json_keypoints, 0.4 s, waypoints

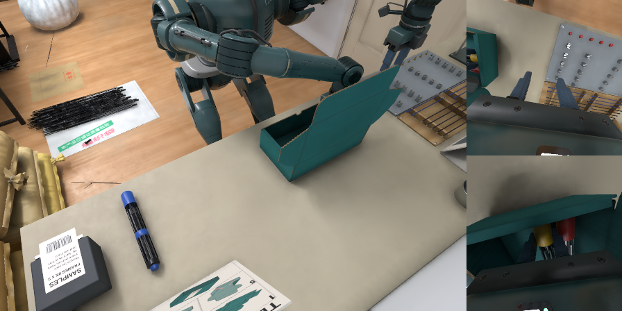R 468 99 21, 14 0 -99, 99 2 14, 29. L 425 320 160, 0 0 -100, -1 100 0, 50. Base. Camera 819 -449 666, -53 29 -80, 50 87 -1
{"right": {"points": [451.1, 98.4, 140.1, 443.9, 98.4, 17.8, 492.8, 99.3, 24.9]}, "left": {"points": [424.8, 319.6, 280.3, 424.7, 355.0, 160.3, 425.4, 284.6, 160.3]}, "base": [0.0, 0.0, 0.000]}

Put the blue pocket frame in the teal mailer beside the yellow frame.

{"right": {"points": [451.2, 98.4, 143.1, 436.5, 98.3, 19.7, 500.3, 99.4, 29.0]}, "left": {"points": [424.8, 319.6, 280.4, 424.7, 354.9, 160.4, 425.4, 284.5, 160.3]}}
